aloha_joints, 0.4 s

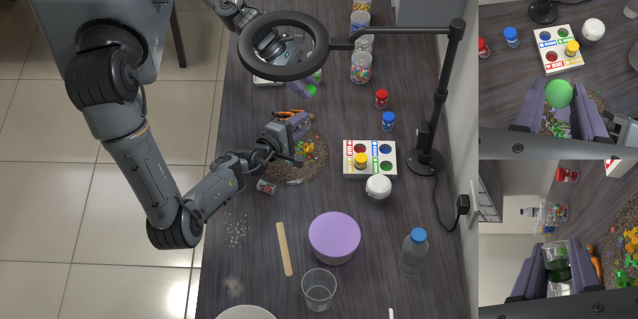R joints 17 23 -86 83 26 4 -77, 373 97 95, 59 78 -23, 10 -35 -93, 28. L joints -14 37 -34 129 -1 -54 -151, 384 119 202, 64 -29 -71, -41 -91 0, 31. Torso joints 528. Base. Camera 421 -1015 1498, -12 57 -81, 99 10 -8
[-0.251, 0.644, -0.592, 2.257, -0.016, -0.941, -2.628, 0.33, 0.296, 0.406, -1.500, 1.445, 0.447, 0.065, -1.342, 0.30, 0.528, 0.000, 0.000, 0.000]

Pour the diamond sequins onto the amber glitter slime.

[-0.285, 0.646, -0.642, 2.234, 0.140, -0.833, -2.747, 0.00, 0.183, 0.396, -1.273, 1.508, 0.266, 0.056, -0.668, 0.00, 0.527, 0.000, 0.000, 0.000]
